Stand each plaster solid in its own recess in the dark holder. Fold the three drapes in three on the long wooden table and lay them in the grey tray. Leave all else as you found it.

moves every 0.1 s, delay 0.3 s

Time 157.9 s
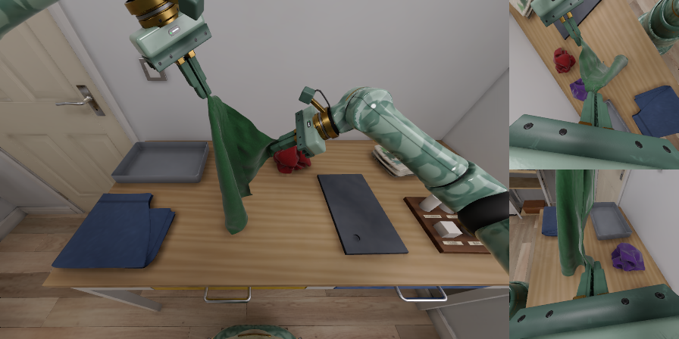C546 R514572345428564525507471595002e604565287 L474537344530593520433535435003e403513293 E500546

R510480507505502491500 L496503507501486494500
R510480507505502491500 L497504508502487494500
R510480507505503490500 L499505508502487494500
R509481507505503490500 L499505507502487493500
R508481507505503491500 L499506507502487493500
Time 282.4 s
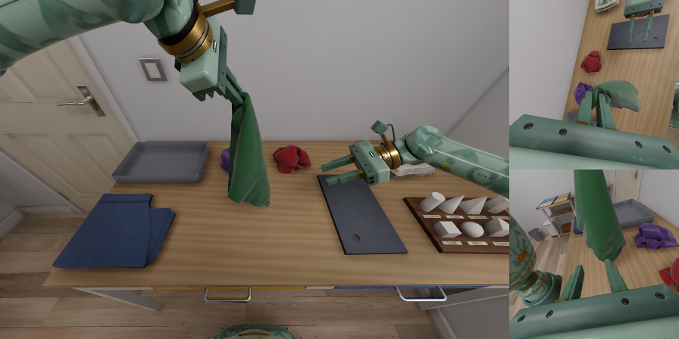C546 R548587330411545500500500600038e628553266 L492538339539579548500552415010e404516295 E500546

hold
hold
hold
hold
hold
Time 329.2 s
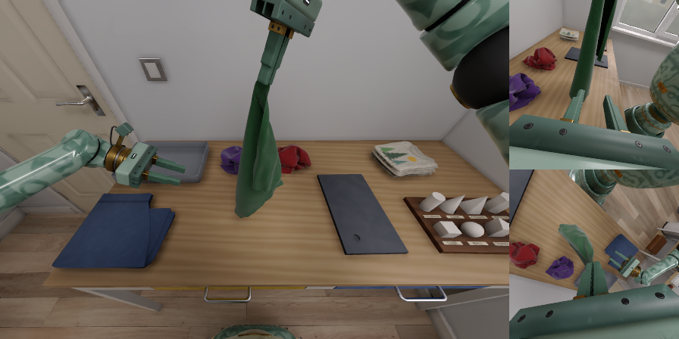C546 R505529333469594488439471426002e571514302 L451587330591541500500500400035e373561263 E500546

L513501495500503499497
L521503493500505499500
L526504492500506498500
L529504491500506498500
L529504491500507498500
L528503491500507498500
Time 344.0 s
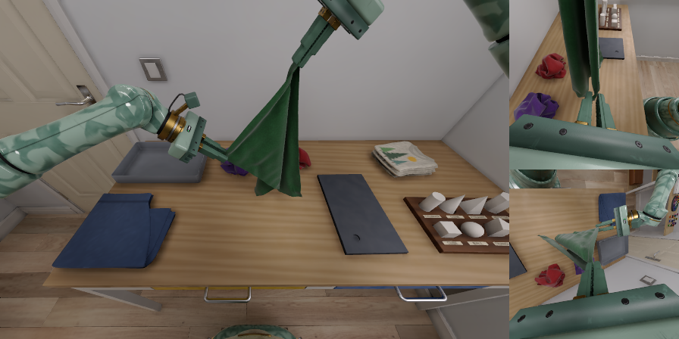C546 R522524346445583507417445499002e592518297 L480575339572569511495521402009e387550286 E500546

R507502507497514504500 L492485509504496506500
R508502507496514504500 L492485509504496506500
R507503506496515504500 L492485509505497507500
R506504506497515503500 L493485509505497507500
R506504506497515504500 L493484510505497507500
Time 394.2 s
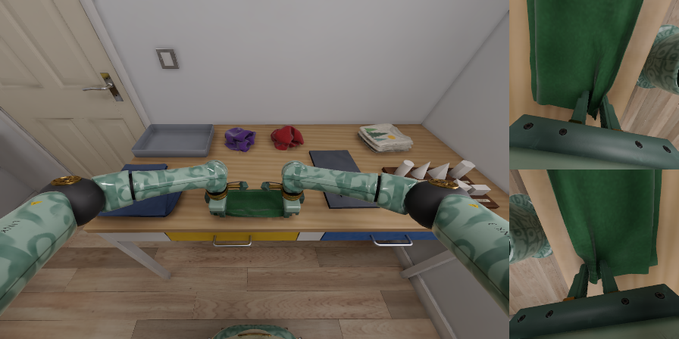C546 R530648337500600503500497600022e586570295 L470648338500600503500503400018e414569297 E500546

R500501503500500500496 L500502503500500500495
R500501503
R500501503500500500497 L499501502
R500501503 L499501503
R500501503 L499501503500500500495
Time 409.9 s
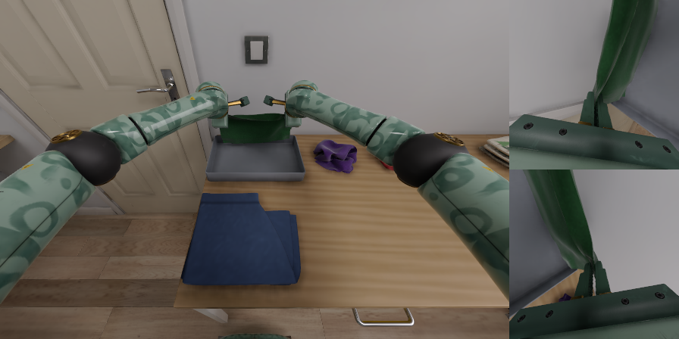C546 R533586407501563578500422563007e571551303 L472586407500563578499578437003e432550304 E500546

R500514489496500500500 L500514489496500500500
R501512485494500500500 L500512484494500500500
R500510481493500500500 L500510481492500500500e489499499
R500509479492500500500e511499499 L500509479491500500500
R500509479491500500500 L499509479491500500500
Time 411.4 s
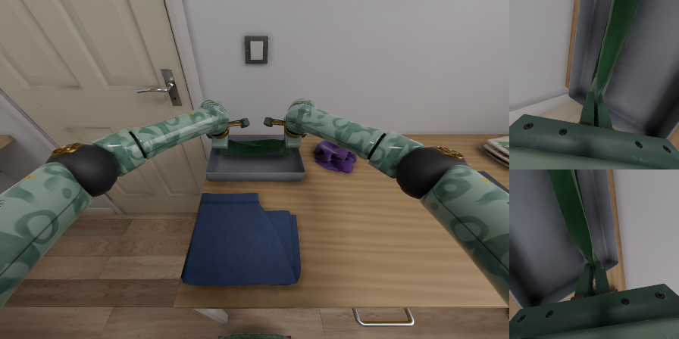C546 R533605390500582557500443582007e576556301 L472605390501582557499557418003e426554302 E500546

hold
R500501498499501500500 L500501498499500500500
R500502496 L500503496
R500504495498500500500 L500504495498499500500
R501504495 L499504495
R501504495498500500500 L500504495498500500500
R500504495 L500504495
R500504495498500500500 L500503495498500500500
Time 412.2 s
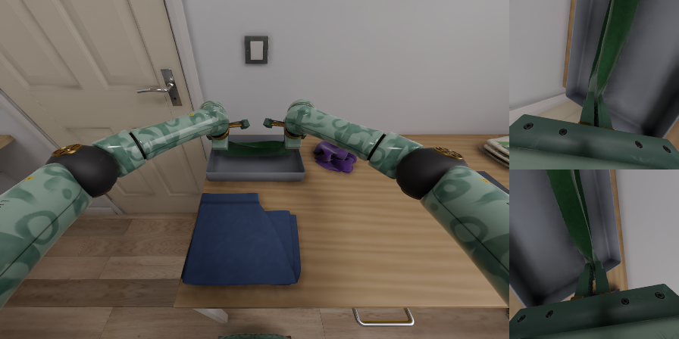C546 R533606389501584555501445584007e577556301 L472606389500583555500555417003e426555302 E500546

R500504495 L499504495
R500504495499500500500 L500504495498500500500
R500504495498500500500 L500504495
R500504495 L500504495498500500500
R500504495498500500500 L499504495
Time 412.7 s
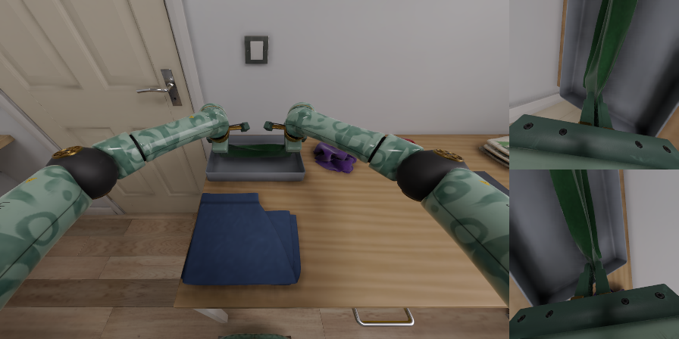C546 R533609386501585553501447585007e577557301 L472609387500585553500553415003e425556302 E500546

R500504495 L500504495498500500500
R500504495499500500500 L500504495
R500504495499500500500 L500504495498500500500
R500504495498500500500 L500504495
R500504495498500500500 L500503496499500500500
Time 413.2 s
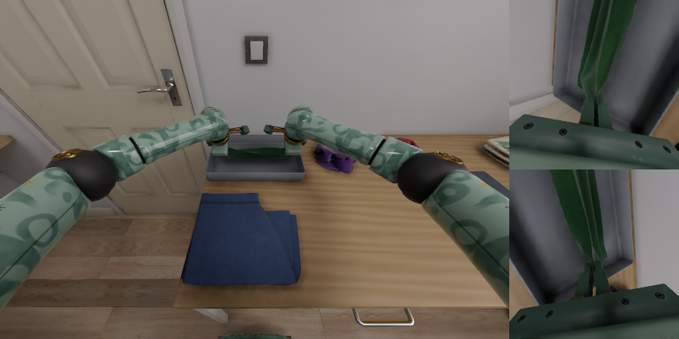C546 R533611384501586550501450586007e578558300 L472611384500587550500550413003e425557301 E500546

R500504495 L500504495499500500500
R500504495499500500500 L500504495498500500500
R500504496498500500500 L500504495
R500504496 L500504496499500500500
R500504496499500500500 L500504496499500500500
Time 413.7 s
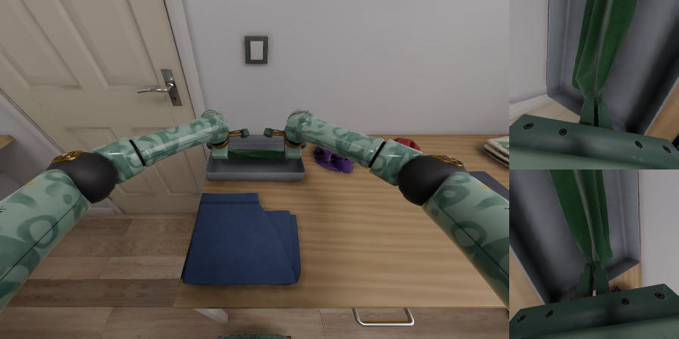C546 R533614382500588548501452588007e578559300 L472614382500588548500548412003e424558301 E500546

R500504495499500500500 L500504496498500500500
R500504496 L500504495
R500504496499500500500 L500505495
R500504496 L500505496499500500500
R500504496499500500500 L499504496
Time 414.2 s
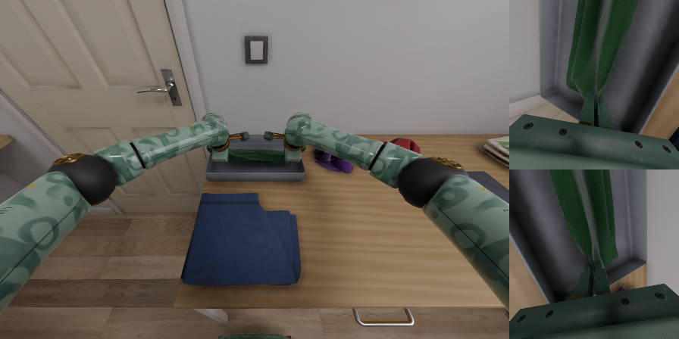C546 R532616380500589546501454589007e579560299 L472616380500589546500546411003e424559301 E500546

R500505496499500500500 L500504496499500500500
R500505495499500500500 L500504496
R500504495499500500500 L500504496499500500500
R500504496499500500500 L500504496
R500504496 L500504496
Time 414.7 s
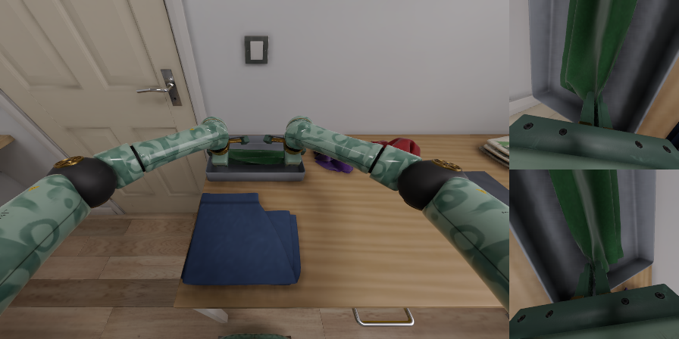C546 R533619378501589545501455589007e579562299 L472619378500590544500544410003e423560300 E500546

R500504496499500500500 L500505496499500500500
R500504496 L500505496
R500504496 L500504496
R500504496 L499503496
L499502497
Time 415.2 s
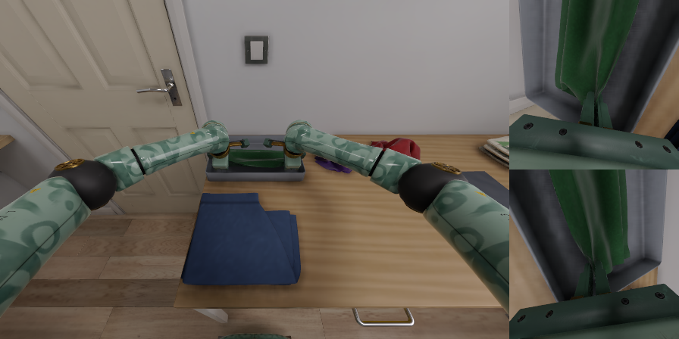C546 R533621376501590543501457590007e580563298 L472622377500590543500543410003e423562300 E500546

hold
hold
hold
hold
R501501498496500500506 L501500497497500501510
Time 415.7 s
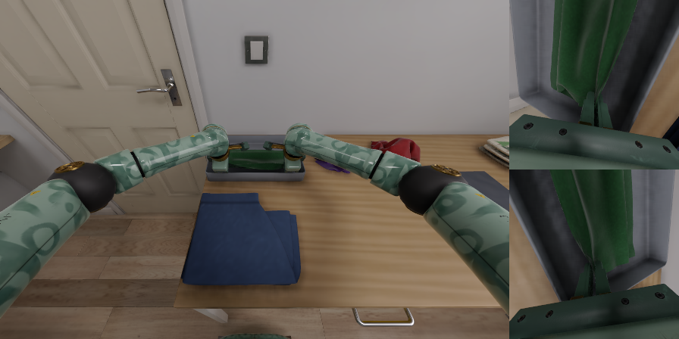C546 R533623375501590543501457590007e580563298 L472623375500590543500543410003e422562299 E500546

R501502495492500500514 L501500495493500501517
R500501494489500500500 L500500495489500500500
R500500494488500500504 L499499495487500500505
R500499494488500500500 L500499494487500500500
R500499494489500500500 L501499493489500500500
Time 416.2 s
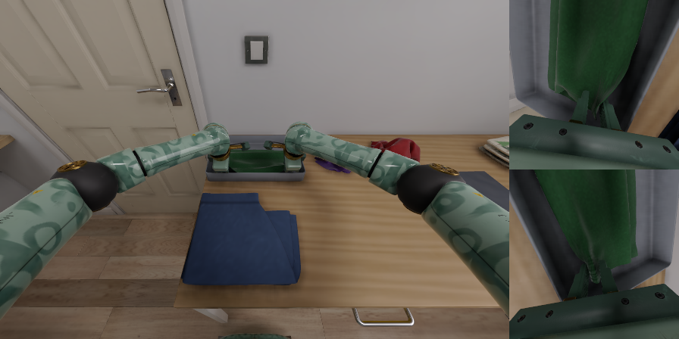C546 R533623374500593536501464593021e578563299 L472623374500593537499537407020e425562300 E500546

R500497494492500500500 L500497494493500500500
R500495495 L500495495496500500500
R500491496498500500500 L500491496
R501487497 L500487497
R500481499501500500500e507488502 L499481499501500500500
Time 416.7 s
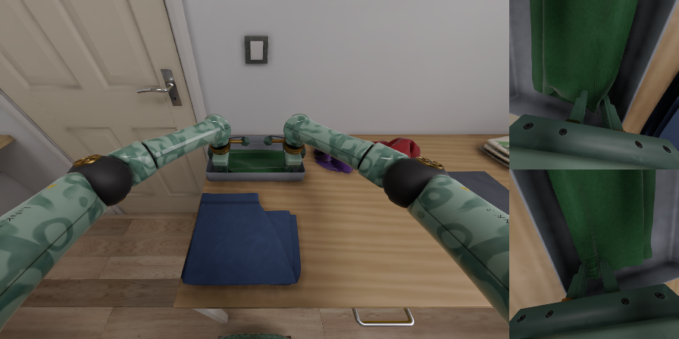C546 R533623371500598519501481598025e573561301 L472623371500598519499519402025e431560302 E500546

R500476500503500500506 L500476500502500500505
R500473501505500500500 L500472502504500500500e490484502
R500472502506500500504 L500473503506500500506
R500476503506500500500 L500477503507500500500
R500482503506500500500 L500482502506500500500
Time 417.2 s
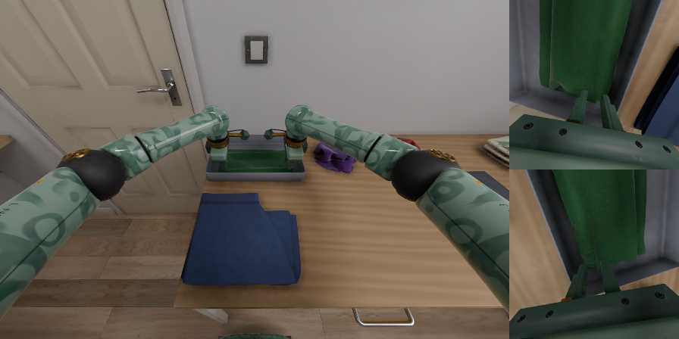C546 R533614370500598521501479598031e577555301 L472614371500598520499520402030e427555302 E500546

R500488503 L500487502504500500500
R500491503 L500492502
L500496502
L500498500
hold
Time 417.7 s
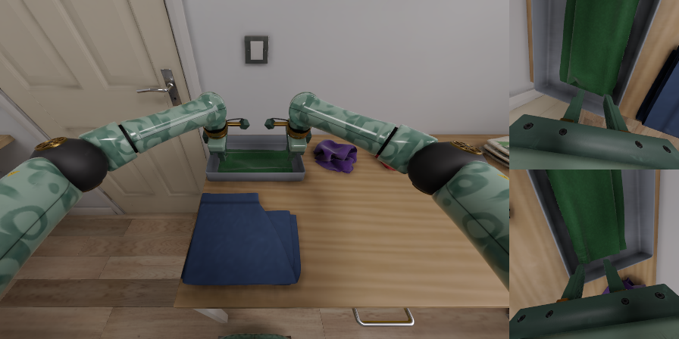C546 R533604372500596529500471596035e579552301 L472604372500596530499530405035e423551302 E500546

hold
R497502502502500500497 L502502503501500500496
R495506506503500501500 L504506507503501499488
R492510511505499502492 L508510511504501498500
R490511515506499503484 L510512514505502497493
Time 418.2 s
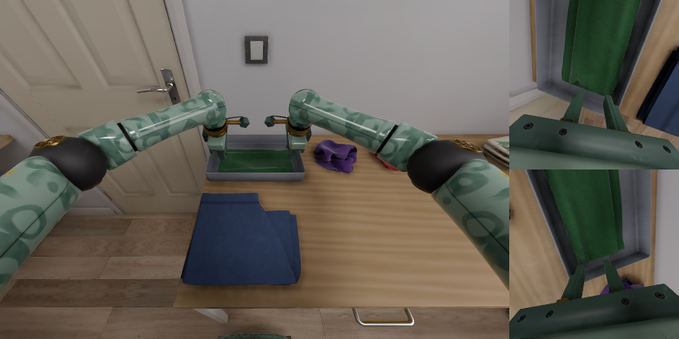C546 R533604373500596529501471596035e579552301 L472603373500595530499530405035e424551303 E500546

R488513516506498504500 L511513516506502496500
R488513515506498504494 L511514516507501496493
R488513515507498503500 L511514515507501496500
R489513516507499503491 L511513516507502496491
R489514515507499503500 L510514515507502497500
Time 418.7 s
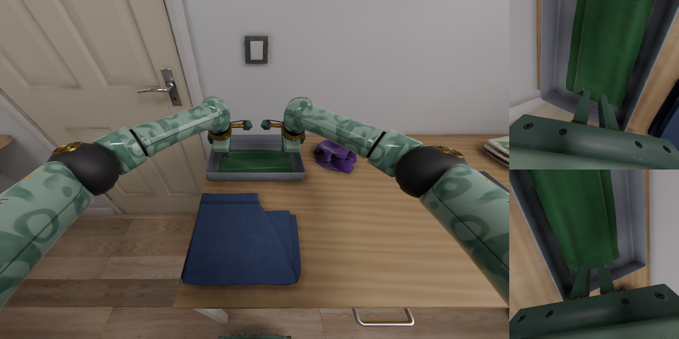C546 R528610380495593537500463593009e574557301 L476610380505593537499537407009e429556302 E500546

R490514514506499503500 L509514514506502497500
R492514511504499502500 L507514511504501498500
R496512507 L504513507
R499511503501500501500 L501511504
R499508502 L500508501
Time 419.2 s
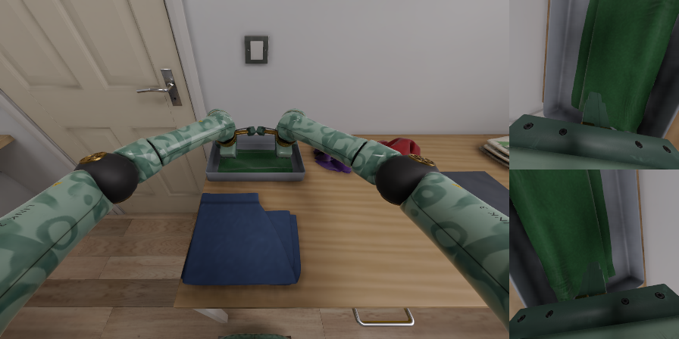C546 R522617387490588547501453588000e566561301 L481617388512588546499547412000e436560302 E500546

R500504501501500500500 L500504500
hold
hold
hold
L500500500
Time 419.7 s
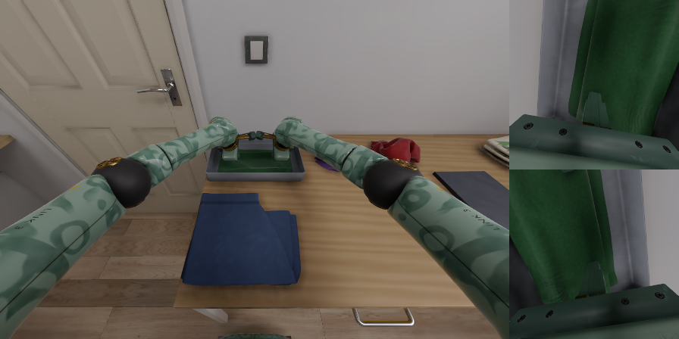C546 R522622389489587548500452588000e564563301 L482622389512587547499548412000e439562301 E500546

L500501500
L500502499500500499500
L500502499
L500502500
L500502500
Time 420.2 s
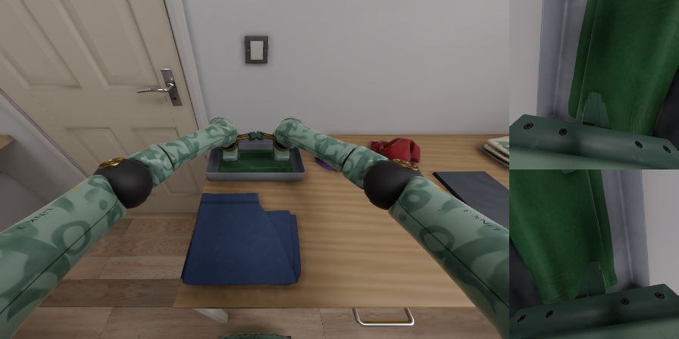C546 R522622389489587548501452587000e564563301 L482623389512587547499548412000e439562301 E500546

L500503499
L500503499501500500500
L500503499
L500502500
L500502500
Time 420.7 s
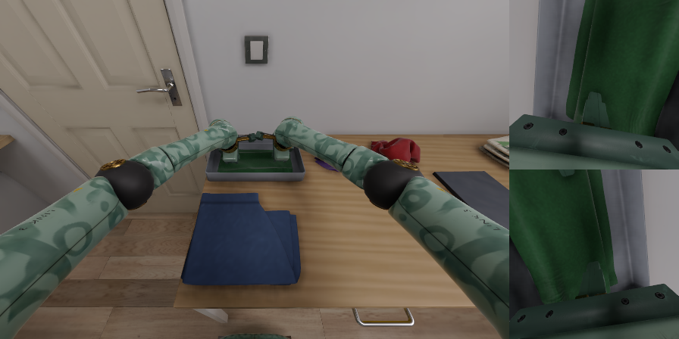C546 R522622389489587548501451587000e564563301 L482624389512587548499548412000e440563301 E500546

L500499499
hold
hold
hold
hold
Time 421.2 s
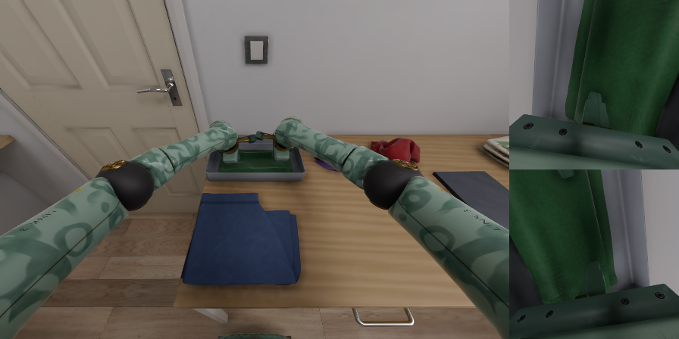C546 R522622389489587548501452587000e564563301 L482625389512587548499548413000e440563301 E500546

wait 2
R500501499
R500502499
R500503500
R500503500
R500503499
R500503499
R499503499
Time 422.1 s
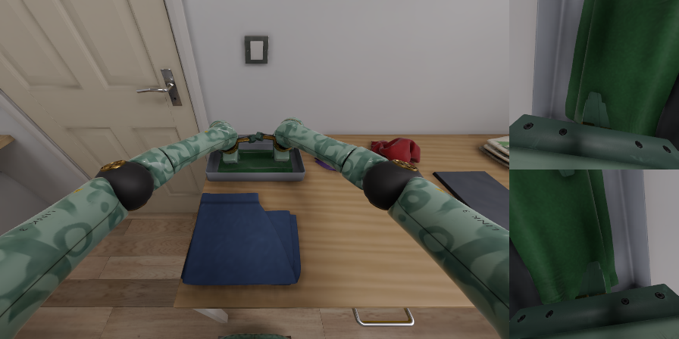C546 R522623389489587548501451587000e563563301 L482625389512587548499548413000e440563301 E500546

R499503500
R500503500
R500502500
R500502499
R500499499
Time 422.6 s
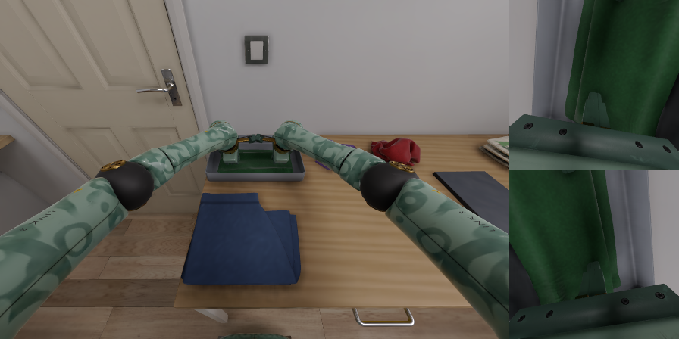C546 R521625389489587548500452587000e562564300 L482625389512587548499548413000e440563301 E500546

hold
hold
hold
hold
hold
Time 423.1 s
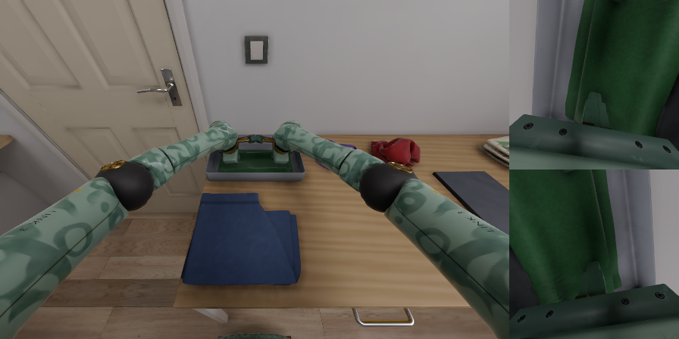C546 R521625389489587548501451587000e562564301 L482625389512587548499548413000e440563301 E500546

R500499500499500501500 L500499500
R500498501
R500498502 L500498502
R500498502 L500499503
R500499503501500500500 L500499504501500500500
R500499505502500500500 L501499504502500500500
R500499505503500500500 L500499505502500500500
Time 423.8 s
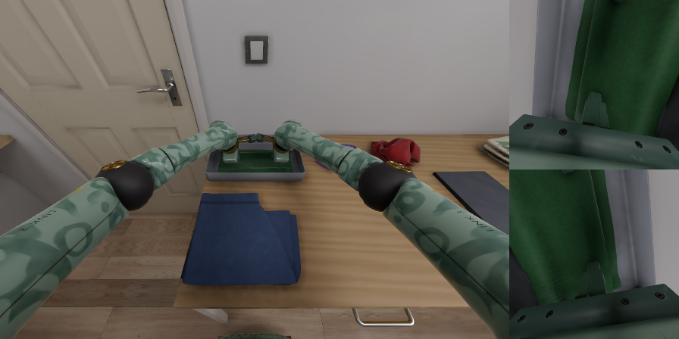C546 R521625390488587547501452588000e561564301 L482624390512587548499548412000e441563301 E500546

R500499505 L500499506502500500500
R501500505502500500500 L500498506502500500500
R500499506502500500500 L501498505503500500500
R499499506502500500500 L500499505
R499498505502500500500 L499500505502500500500
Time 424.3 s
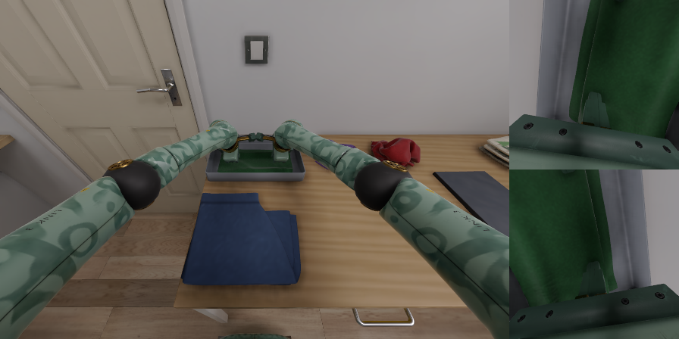C546 R521625393488586550501450586000e558563301 L482625393513586550499551414000e445563301 E500546

R500499504502500500500 L500499505502500500500
R501499503 L500499503
L500499502
L500499500
hold
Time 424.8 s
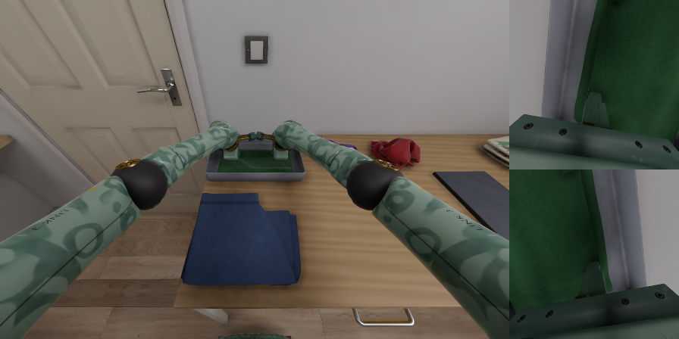C546 R521625395488584553501447585000e554563301 L482624396513584553499554416000e448562301 E500546

hold
R500500500502500499500 L500500500501500500500
R500501501504500499500 L500500500502500500500
R500501501 L500499501503500500500
R499500502503500500500 L500499502503500500500
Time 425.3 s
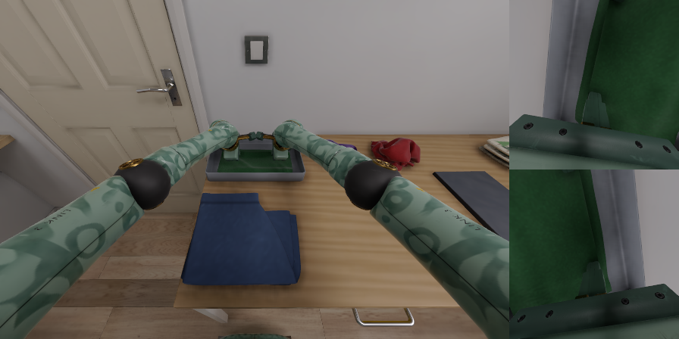C546 R522625396488584553501447585000e555563301 L482624396512584553499554416000e449562301 E500546

R499499503504500500500 L500499503504500500500
R500500503504499500500 L501499504504500500500
R500499504505499500500 L500499504505500500500
R500499505505500500500 L500500504505500500500
R500499505505500500500 L500500504505500500500
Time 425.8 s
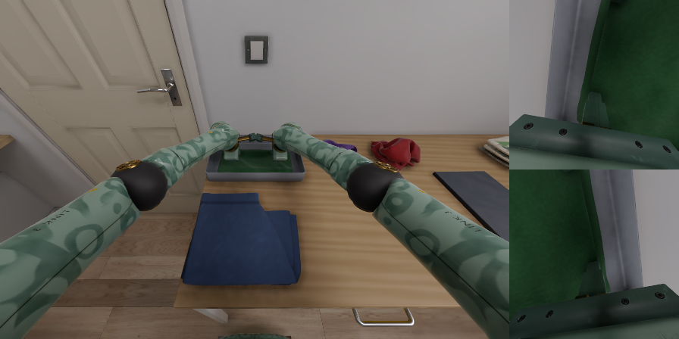C546 R521625397489580559500441581000e556564300 L482624397512580558499559419000e447563301 E500546

R500499504505500500500 L500499505505500500500
R500499503504500500500 L500499504504500500500
R500498503503500500500 L500498502503500500500
R500495501 L500495501
R500491500 L499491500
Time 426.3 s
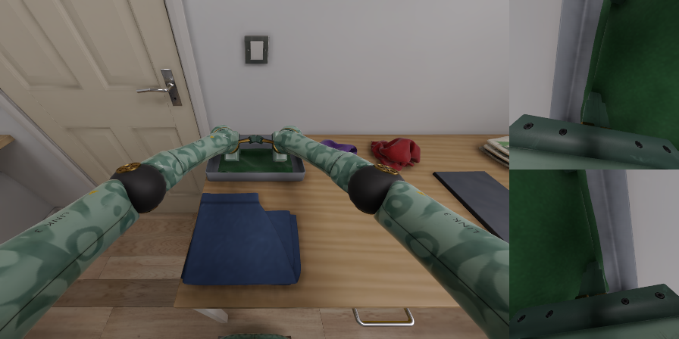C546 R521625400489575565500434575000e557565300 L482624400512575565499565424000e446564300 E500546

R501484498499500500500 L499484498499500500500
R500477495498500500500 L500477495498500500500
R500470489496500500500 L500470489496500500500
R500465481494500500500 L500464482494500500500
R500462473493500500500e531482502 L500463473493500500500e468481503
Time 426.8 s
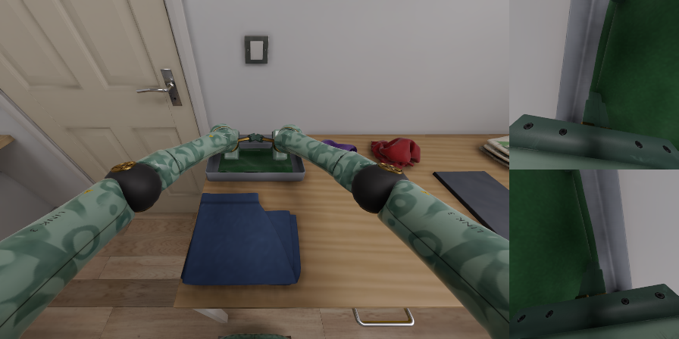C546 R522620400489574566500434575000e561563301 L482620400512574566499566425000e441562301 E500546

R500465467491500500500e529481501 L500464467492500500500
R500472466491500500500 L499472466491500500500
R500479469492500500500 L499479469492500500500
R500487477494500500500 L500487477494500500500
R500491486496500500500 L500491486495500500500
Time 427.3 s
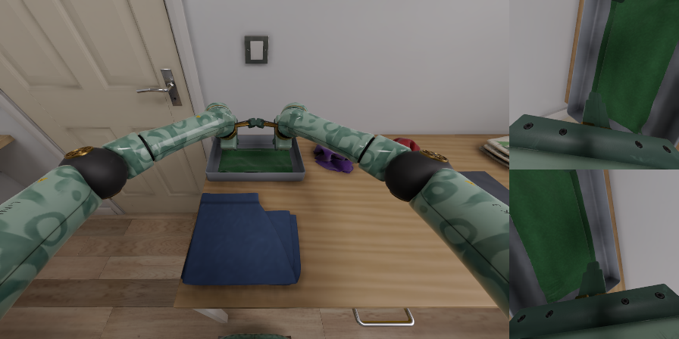C546 R521603388489581557500443582000e576555301 L482602388512581557500558418000e426554302 E500546

R500496493 L500496494
hold
R500500499499500500500 L501500499
hold
L500499499
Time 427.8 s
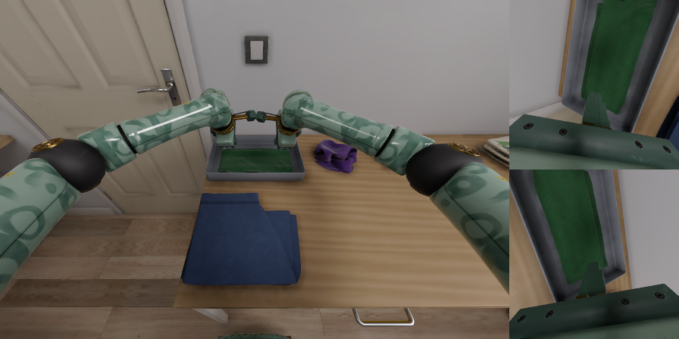C546 R521597379489585551500448586000e580553301 L482596380512585550500551414000e422551302 E500546

hold
B500496500
B500488500
B500478500
B500469500
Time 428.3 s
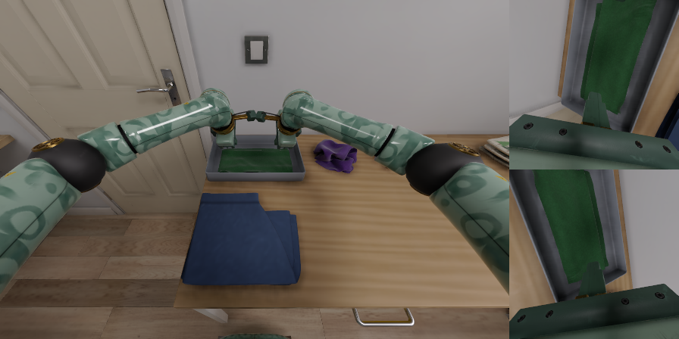C546 R522597379489586550500449586000e580553301 L482597380512586550500551414000e423551302 E500546

B500461500
B500454500
B500448499
B499442499
B499438499
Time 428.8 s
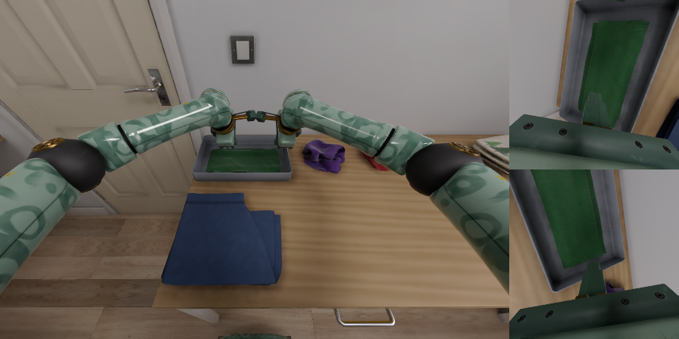C546 R522597379489586551500449586000e580553301 L482597380512586550500551414000e423551302 E500546

B500435500
B500433500
B500432500
B500433499
B500436499
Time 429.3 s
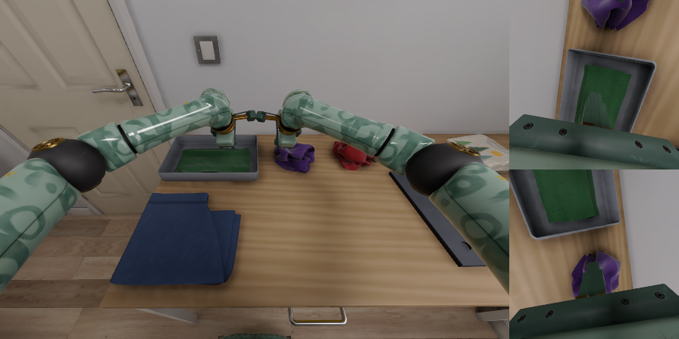C546 R522597379489586551500449586000e579553301 L482597380512586550500551414000e422551302 E500546

B499440499
B499444500
B500449500
B500456500
B500464499
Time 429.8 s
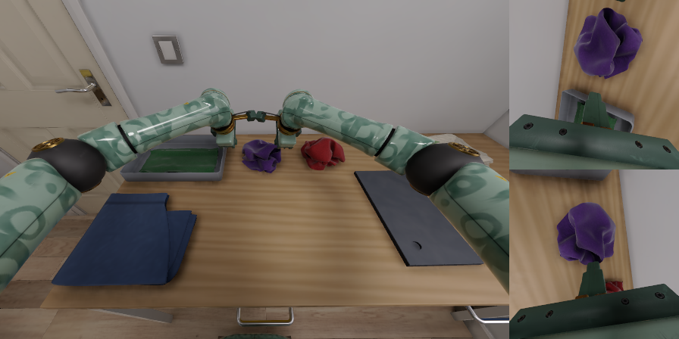C546 R521597379489586550500449586000e579553301 L482597380512586550500551414000e422551302 E500546

B500472499
B500481500
B500490500
hold
hold
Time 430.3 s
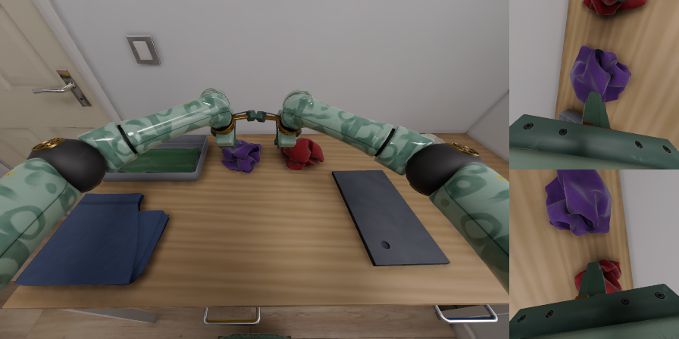C546 R521597379488586551500449586000e579553301 L482596380512586550500551414000e422551302 E500546

hold
hold
R501499499
R502499495499499502500 L498501500499497499500
R503499489498498505510 L496502500498494497510
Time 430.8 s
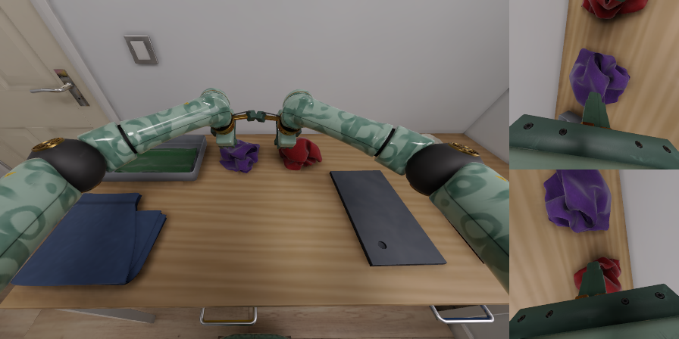C546 R521597379489586550500449586000e579553301 L482596380512586550500551414000e422551302 E500546

R506499482498496509508 L495503500497490495508
R508499477497496511507 L493504500496488494504
R509498476496495512500 L493505500495487494500
R508498475496495512505 L492505501495486493503
R509497475496495512500 L493505501495486493500
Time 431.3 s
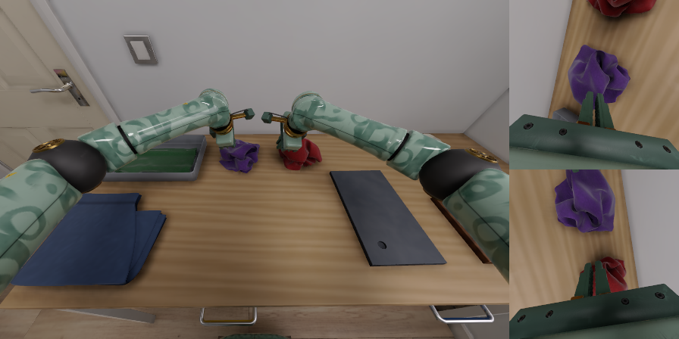C546 R524597373477585547501452587008e589555297 L480598380511587548514546412009e422552302 E500546

R509497474496495512504 L492506500495486493504
R509497475496495512500 L493506500495486493500
R509498475496495512503 L492505501495486494504
R509498475496495512500 L493505500495486494500
R509497475497495512504 L493505500495486493503
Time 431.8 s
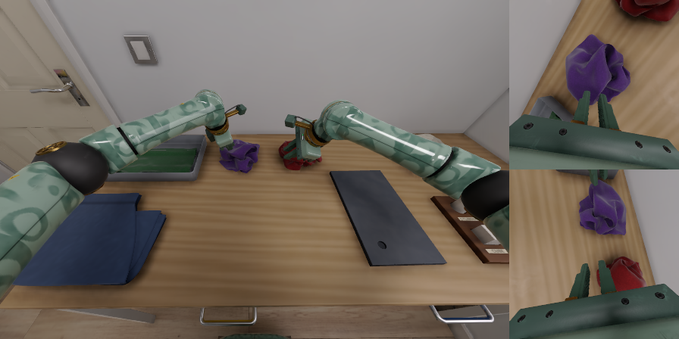C546 R528596360456581539503458591017e604559288 L476602381511590542541534416016e422553302 E500546

R508497475496495513500 L492505500495486493500
R509497475496494513504 L492505501495486494504
R509497475496494512500 L493506501496487494500
R510497475496495512504 L493506500496487493503
R509497475496495512500 L492506500495486493500
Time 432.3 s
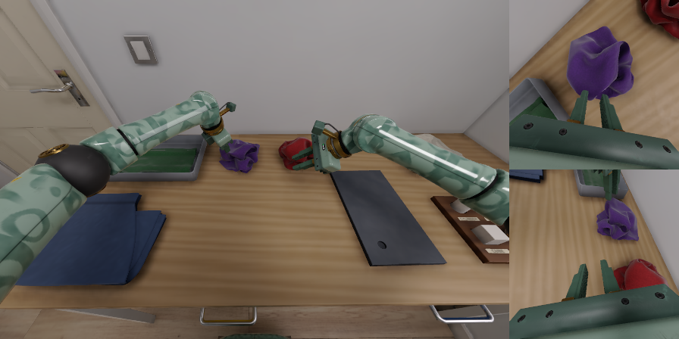C546 R533595347435570529504464593028e616563276 L472605381512592536565520427027e423554302 E500546

R509497475497495512504 L492507501495486493504
R510497475497495512500 L493508501495486494500
R510496476496495512500 L492510500496487494500
R509496478496495510500 L492512500497491496500
R507496481497496509504 L493514500498495497500
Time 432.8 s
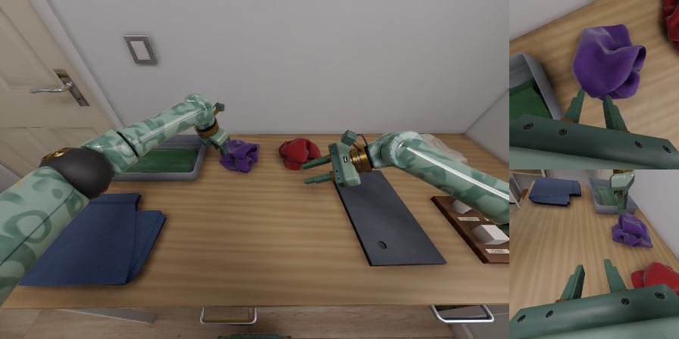C546 R538593334420556519502470595036e624565264 L468609382515594531583505444034e423556301 E500546

R505497486498497507500 L494514500
R504499490499498505500 L495513499
R502499494
L499502500
hold
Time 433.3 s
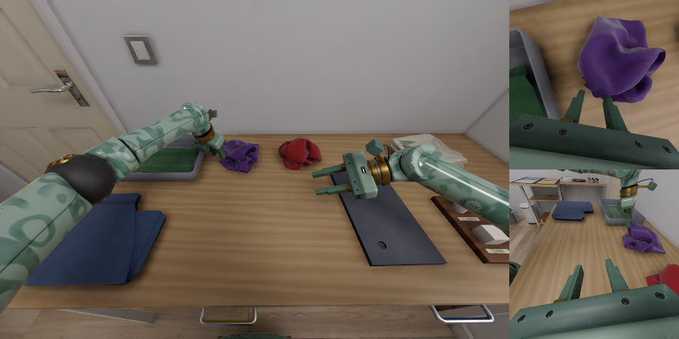C546 R542592326411544512501475597040e627566257 L465616382517594530588499452034e423559301 E500546

L500500499
hold
hold
L500501500501503500500
L501503501501507500500
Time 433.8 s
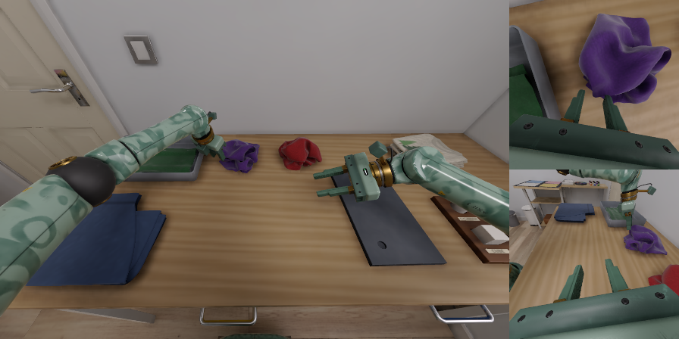C546 R542592325411544512500475597040e627566256 L464616382517594530588500452034e423560300 E500546

L502506502502511499500
L504507503502514498500
L504508503502516498500
L504508503502515499500
L504509504502510499500
